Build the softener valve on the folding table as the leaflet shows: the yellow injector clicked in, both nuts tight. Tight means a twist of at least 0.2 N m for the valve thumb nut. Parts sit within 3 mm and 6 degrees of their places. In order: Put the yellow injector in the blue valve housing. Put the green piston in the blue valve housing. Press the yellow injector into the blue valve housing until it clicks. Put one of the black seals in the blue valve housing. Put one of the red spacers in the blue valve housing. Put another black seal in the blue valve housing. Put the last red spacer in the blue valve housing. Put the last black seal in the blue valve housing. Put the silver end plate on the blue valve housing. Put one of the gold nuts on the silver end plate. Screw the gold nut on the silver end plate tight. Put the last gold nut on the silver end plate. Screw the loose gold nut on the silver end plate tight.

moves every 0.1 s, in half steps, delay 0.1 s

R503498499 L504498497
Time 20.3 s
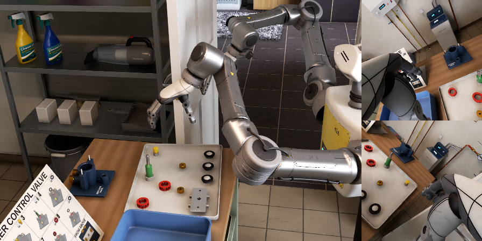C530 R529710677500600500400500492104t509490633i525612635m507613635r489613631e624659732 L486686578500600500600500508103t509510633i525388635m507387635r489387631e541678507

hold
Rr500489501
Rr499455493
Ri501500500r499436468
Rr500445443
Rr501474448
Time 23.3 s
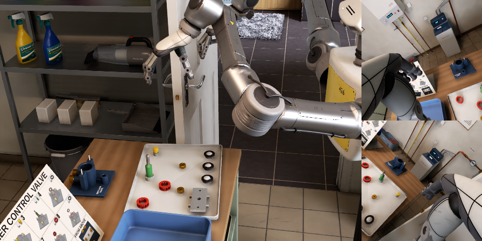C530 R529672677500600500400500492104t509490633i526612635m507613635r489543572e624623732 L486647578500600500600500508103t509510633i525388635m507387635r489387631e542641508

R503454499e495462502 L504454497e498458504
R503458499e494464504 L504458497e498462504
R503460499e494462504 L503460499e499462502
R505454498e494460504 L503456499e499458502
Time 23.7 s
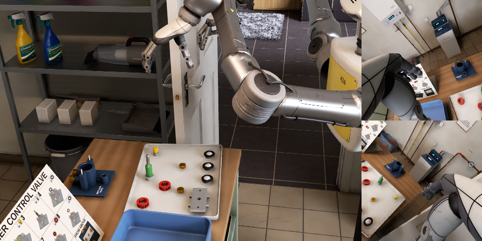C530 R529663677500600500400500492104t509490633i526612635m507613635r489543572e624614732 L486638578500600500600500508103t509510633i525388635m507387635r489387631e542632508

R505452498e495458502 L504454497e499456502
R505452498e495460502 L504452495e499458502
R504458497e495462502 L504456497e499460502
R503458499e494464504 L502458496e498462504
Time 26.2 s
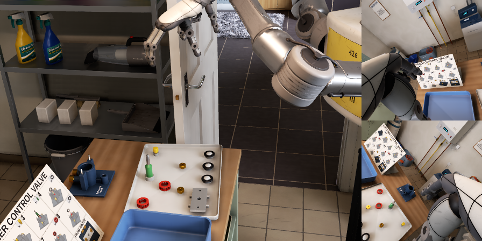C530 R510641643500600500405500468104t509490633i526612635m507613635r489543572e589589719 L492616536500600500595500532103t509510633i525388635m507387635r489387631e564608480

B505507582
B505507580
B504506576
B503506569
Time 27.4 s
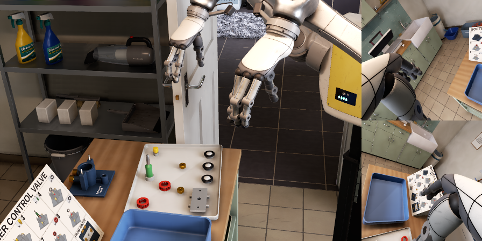C530 R500641570500600500429500429104t509490633i526612635m507613635r489543572e538589673 L531616466500600500571500571103t509510633i525388635m507387635r489387631e620608449

hold
hold
hold
hold
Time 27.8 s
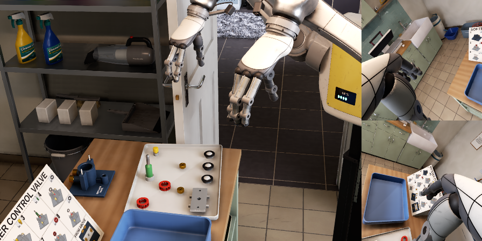C530 R500641570500600500429500429104t509490633i526612635m507613635r489543572e538589673 L532616467500600500571500571103t509510633i525388635m507387635r489387631e620608449

hold
hold
R499504515500502500500t501504501i500497501m500498500
R493514528500504500500t501508501i500494501m500494500
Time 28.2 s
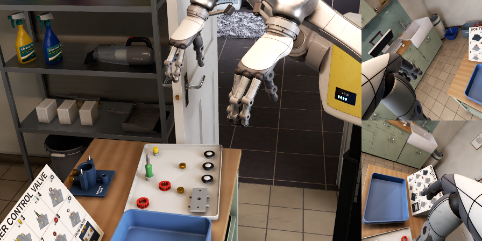C530 R500641570500600500429500429104t509490633i526612635m507613635r489543572e538589674 L531616467500600500571500571103t509510633i525388635m507387635r489387631e620608449

R487524545500508500500t502510500i500491500m500491500
R483532558500510500500t502511500i500490500m500489500
R477542574500512500500t502510500i500491499m500489500 L504498500
R469548585501514503500t502510500i500491500m500489500e548496526
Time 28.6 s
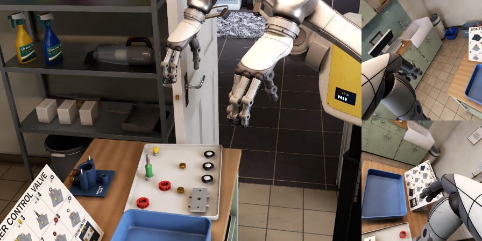C530 R497645578501600500426500433086t510501634i526602636m506604635r489543572e546586677 L531616467500600500571500571103t509510633i525388635m507387635r489387631e620608449

R468552589501514503500t502510500i500490500m500489500e539508526
R468556589502514501500t502510500i500489500m500489500e527518527
R468558587500516500500t502510500i500489500m500489500e522520524
R469560585502516501500t502510500i500489500m500489500
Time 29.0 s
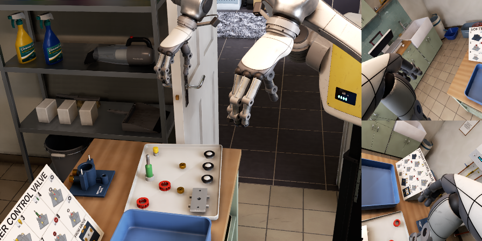C530 R489657596500600499420500440061t512513634i526590636m506590635r489543572e555587683 L531616467500600500571500571103t509510633i525388635m507387635r489387631e620608449

R472560584502514501500t500508499i500496499m500495499r500501499
R473562582502514501500t500498500i500499500m500499500r500501500
R471564582502516501500t500498500i500498500m500498500
R472566580502516501500t499500500i500499500m500499500
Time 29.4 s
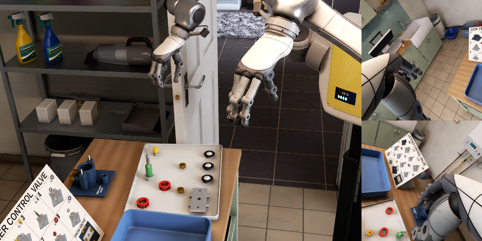C530 R482670613500600499414500449043t514522633i526581635m506581635r489544571e559588686 L531616467500600500571500571103t509510633i525388635m507387635r489387631e620608449

R471570577502514501500t501519497i499491499m500491498r500500498
R472572575502514501500t500500501i500499500m500499500r500499500
R475574574502516501500t500501500i500499500
R476576571501516503500t499492501i500503500
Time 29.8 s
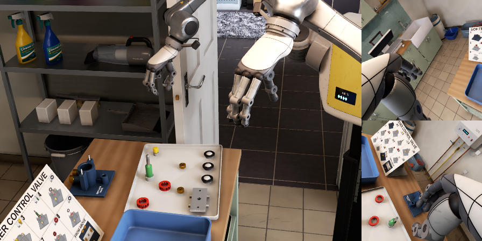C530 R476684629501600500409501458029t515530633i525576635m506575634r489544570e557591686 L531616467500600500571500571103t509510633i525388635m507387635r489387631e620608449

R478580567501516503500i500501500e463532502
R477584565500514500500e460542505
R477586560500514500500e454546502
R479588556501516503500e449542495
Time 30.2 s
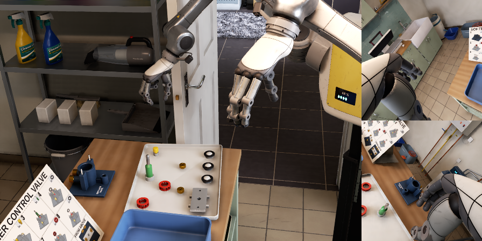C530 R470701643501600500405501468040t514523634i525579635m506579635r489543571e551597687 L531616467500600500571500571103t509510633i525388635m507387635r489387631e620608449

R481592548501516503500
R483590543502514501500e420522463
R491570527500510500500e424512456
R493548519500508500500e443512466
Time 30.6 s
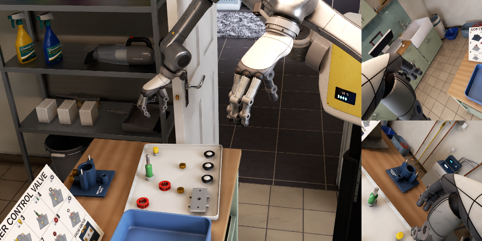C530 R466721653500600500402500479040t514522634i525578635m506579635r489543571e539604684 L531616467500600500571500571103t509510633i525388635m507387635r489387631e620608449

R493534514502506501500e463518480
R495530511504506502500e470524488
R498532508504506502500e473530491
R497540510501508503500e470536489
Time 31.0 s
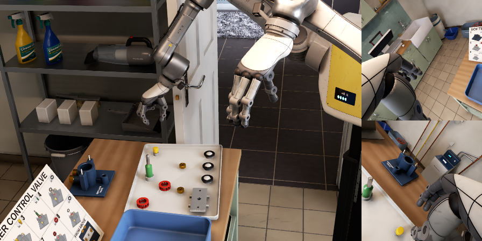C530 R465730657501600499402501483040t514522634i525578635m506579635r489543571e531606679 L531616467500600500571500571103t509510633i525388635m507387635r489387631e620608449

R496564509501510503500e454554484
R494580508502512501500
R492574503501510503500e452568481 Le496498500
R500560504502510501500e475558501
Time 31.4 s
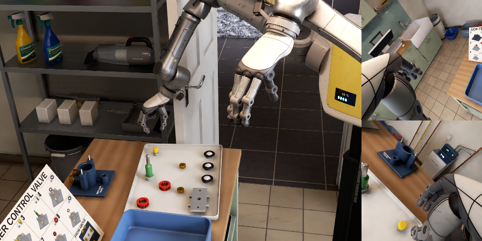C530 R463743660501600499401501489040t514522634i525578635m506579635r489543571e525615676 L531616467500600500571500571103t509510633i525388635m507387635r489387631e620609449

R507556504e482558509
R519574503497508501500e488576516
R521564508e480564499
Re486544497
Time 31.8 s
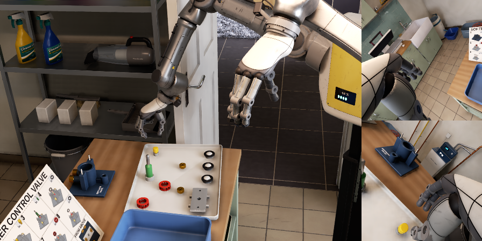C530 R461747659500600501401500490040t514522634i525578635m506579635r489543571e521618675 L532616467500600500571500571103t509510633i525388635m507387635r489387631e620608448

Re487524491
Re480508481
Re477502478
hold
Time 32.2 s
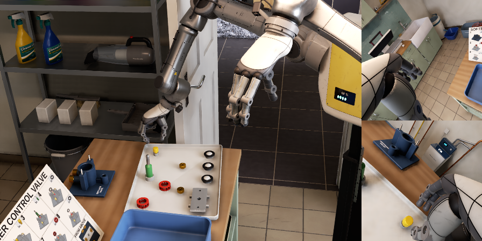C530 R463753660500600500400500494040t514522634i525578635m506579635r489543571e522623677 L531616467500600500571500571103t509510633i525388635m507387635r489387631e620608449

hold
R504510500
R504518500
R507530499
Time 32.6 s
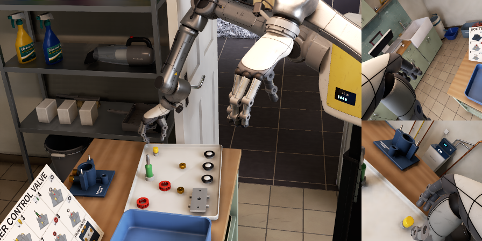C530 R463753660500600500400500493040t514522634i525578635m506579635r489543571e522624678 L531616467500600500571500571103t509510633i525388635m507387635r489387631e620608449

R505536498
R504536495
R505530498
R504520500
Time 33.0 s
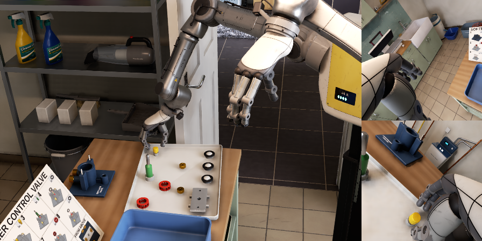C530 R463760659500600500400500493040t514522634i525578635m506579635r489543571e522632679 L531616467500600500571500571103t509510633i525388635m507387635r489387631e620608449

R504512502e504524506
Re505516507
hold
hold
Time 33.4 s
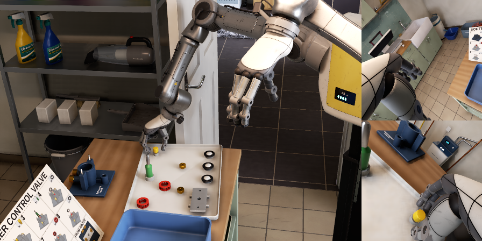C530 R463764659500600500400500493040t514522634i525578635m506579635r489543571e523636681 L531616467500600500571500571103t509510633i525388635m507387635r489387631e620608449

hold
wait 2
R504496500
R506494501
R506494501
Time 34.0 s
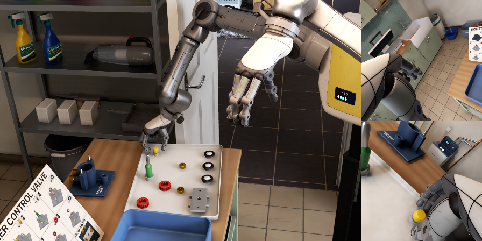C530 R463764659500600500400500493040t514522634i525578635m506579635r489543571e523636681 L531616467500600500571500571103t509510633i525388635m507387635r489387631e620608449

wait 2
Rt500501500m500499500
R503498499t501504500i500496500m500496500
Rt501507500i500493500m500493500
Rt502510500i500490500m500490500
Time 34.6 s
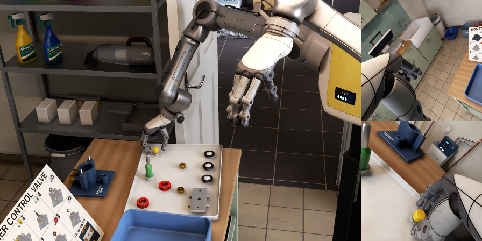C530 R464764659500600500400500493036t514524634i525577635m506576635r489543571e524636681 L531616467500600500571500571103t509510633i525388635m507387635r489387631e620608449

Rt502510500i500490500m500490500
Ri500496500m500495500
R504496502t500502500i500496500m500496500
Rt500504499i500497499m500497499
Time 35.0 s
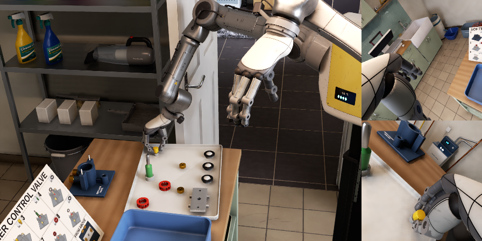C530 R464764659500600500400500493017t516534634i526568635m506567635r489543571e523636681 L531616467500600500571500571103t509510633i525388635m507387635r489387631e620608449

Rt502519493i498489496m500489495r500501497
R503496499500502500500t504534484i497483493m499484491r500500497
R503488499500504500500t504537482i497482493m499483491r500500497
R504476500500508500500t504537482i497480492m499482491r500500497
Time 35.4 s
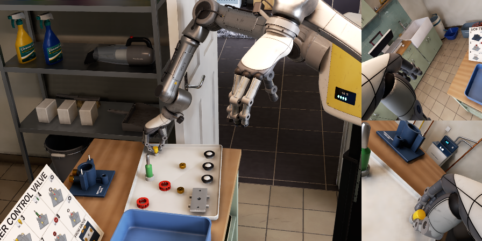C530 R463763659500600500400500494012t516537633i525565635m506564634r489543569e523636681 L531616467500600500571500571103t509510633i525388635m507387635r489387631e620608449

R505460503502514501500t504536482i497479492r500500497
R503446499502520501500t503534484i496480492r500500497
R496428494500528500500t503530486i496481492m501486493r500501497
R490416488500534500500t502525489i496484494m501488495r500501497
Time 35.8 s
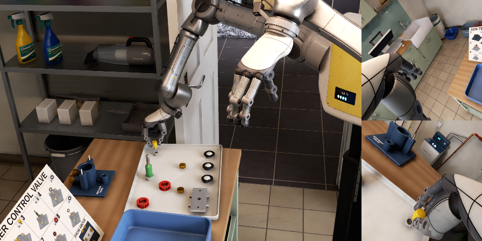C530 R463755659500600500400500506011t517538633i526566635m505563634r489543565e523629679 L531616467500600500571500571103t509510633i525388635m507387635r489387631e620608449

R480416477500536500500t501522491i497486495m501490496r500501497
R470424465500536500500t501519493i497488496m500491496r500501497
R455442456500536500500t500516494i497489496m500492496
R446458447500536500500t500514495i498490496m500493497r500501498
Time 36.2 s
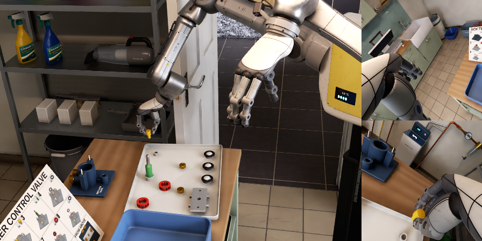C530 R458739654499600501405499531012t516537633i526566635m506564635r489545561e522617676 L532616467500600500571500571103t509510633i525388635m507387635r489387631e620608449

R441476440498534499500t500514495i498489496r500502499
R438486436498534499500t500516495i497488496
R438494436500536500500t501522492i497486495m500490496r500501500
R438496436502536501500t501525490i496485494m500489495
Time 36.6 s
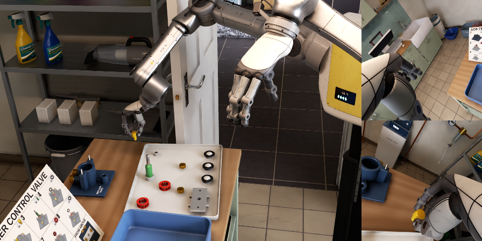C530 R445735642500600500416500554012t516536633i526566635m506564634r489547560e519627675 L531616467500600500571500571103t509510633i525388635m507387635r489387631e620608449

R436498435502536501500t502525490
R436498435501536503500t501524490
R435500437501536503500t501523491i497485495m500490495
R437502438501536503500t501523492
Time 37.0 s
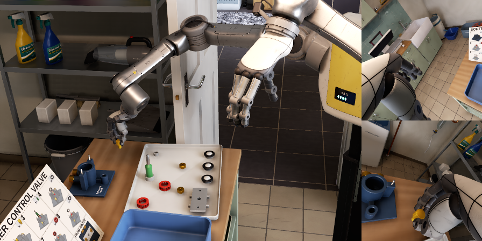C530 R431735628501600500433501574012t516537633i526566635m507563634r489547560e510647665 L531616467500600500571500571103t509510633i525388635m507387635r489387631e620608449

R440512441501534503500t501522492i497486495m500490496
R446522447501532503500t501521492m500491496
R461532461503528504500t500519493i498488496m500492497
R478536476503522504500t500517494i498489496m500493497
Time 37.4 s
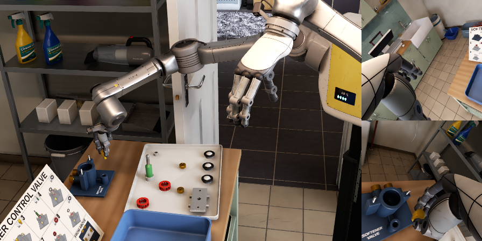C530 R419738616502600499452502588012t516537633i526566635m507564635r489547560e502660645 L531616467500600500571500571103t509510633i525388635m507387635r489387631e620608449

R493530492503514504500t500516494i498488496
R499518502503508504500t500515495i497489496m500494497
R503506504t500514495
Rt500516495
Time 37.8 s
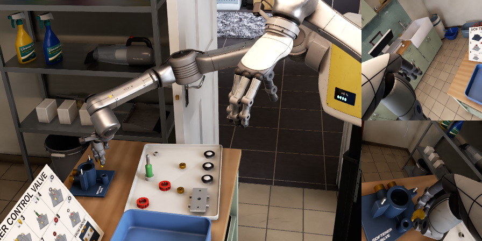C530 R417744614501600500461500592012t516536633i526566635m507564635r489547560e499665634 L531616467500600500571500571103t509510633i525388635m507387635r489387631e620608449

Rt500518494i497488496m500493497
Rt501521492i497487495m500492496
R502498501499500502500t501521492i497486495
R505502503498500504500t501521492
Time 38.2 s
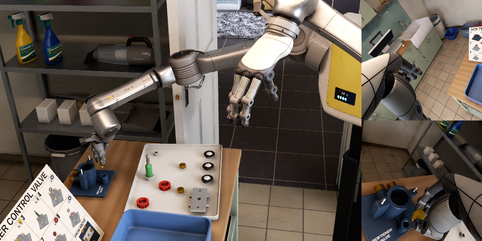C530 R417744614500600501461500592012t516536633i526566635m507563634r489547560e499665633 L531616467500600500571500571103t509510633i525388635m507387635r489387631e620608449

R507508504497500505500t501522492m500491497
R507516504495500506500t501522491m500491496
R507526504495500506500t501522492
R506532501t500520492m500492496e505528489
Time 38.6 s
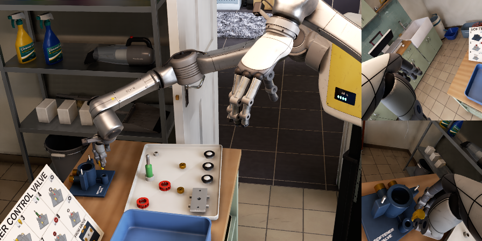C530 R417747615497600498461501592012t516537633i526566635m507563635r489547560e500666635 L531616467500600500571500571103t509510633i525388635m507387635r489387631e620608449

R505532498t500519493
R504526500t500518493i498487495m500493497
R504520500t500518493
R504514502t500518494
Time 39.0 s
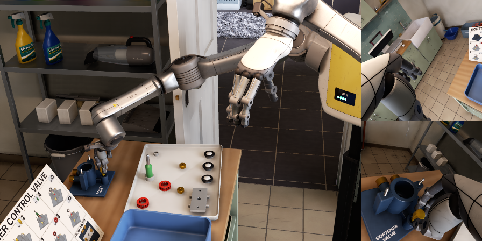C530 R418754615496600497461501592012t516536633i527565635m507563634r489547560e501670634 L531616467500600500571500571103t509510633i525388635m507387635r489387631e620608449

R504510502t500518494
R503504499t500520493
Rt501520493
Rt501520493
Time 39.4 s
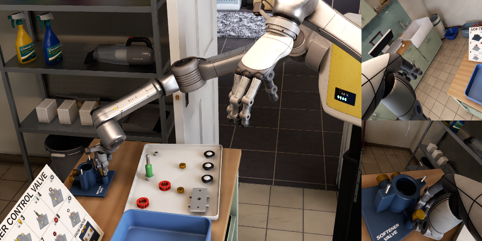C530 R418756615496600497461501592012t516536633i527565635m507563634r489547560e501672633 L531616467500600500571500571103t509510633i525388635m507387635r489387631e620608449

Rt501520493
R504498502t501524491i496485495m499490496
R504500502t503535483i495480491m499485492
R504502500t504536482i495479491m499484492
R504506500t504538481i495477490m499483492
